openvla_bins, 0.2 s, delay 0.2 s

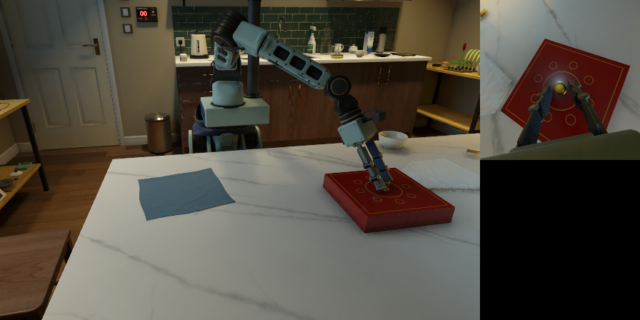R 394 52 890, 45 89 2, -63 33 -70, 43. Base. Camera 477, 0 -92 -40

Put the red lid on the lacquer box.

126 124 128 128 128 128 93 128 128 128
